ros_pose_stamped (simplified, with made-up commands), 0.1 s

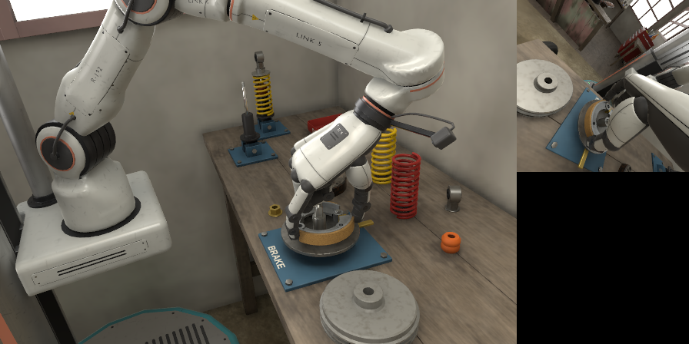R 433 -337 79, 3 20 -98, -99 11 -1, 67, tips 22 7 177, 22 125 178, 9 64 89, -14 60 80, -31 60 72. Base. Camera 138 -856 497, 29 84 -46, 92 -38 -11
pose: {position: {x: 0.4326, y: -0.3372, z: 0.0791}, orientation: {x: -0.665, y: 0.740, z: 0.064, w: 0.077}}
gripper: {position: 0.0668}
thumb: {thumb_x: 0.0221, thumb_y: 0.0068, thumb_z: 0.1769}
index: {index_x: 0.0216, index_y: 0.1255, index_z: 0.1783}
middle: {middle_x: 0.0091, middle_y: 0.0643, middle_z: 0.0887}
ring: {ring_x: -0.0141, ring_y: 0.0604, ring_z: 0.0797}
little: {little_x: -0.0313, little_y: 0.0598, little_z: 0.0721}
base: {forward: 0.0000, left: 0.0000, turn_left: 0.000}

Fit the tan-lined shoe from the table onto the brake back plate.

pose: {position: {x: 0.4325, y: -0.3375, z: 0.0746}, orientation: {x: -0.665, y: 0.740, z: 0.064, w: 0.077}}
gripper: {position: 0.0516}
thumb: {thumb_x: 0.0236, thumb_y: 0.0327, thumb_z: 0.1759}
index: {index_x: 0.0230, index_y: 0.0994, index_z: 0.1773}
middle: {middle_x: 0.0091, middle_y: 0.0643, middle_z: 0.0886}
ring: {ring_x: -0.0148, ring_y: 0.0601, ring_z: 0.0795}
little: {little_x: -0.0307, little_y: 0.0598, little_z: 0.0720}
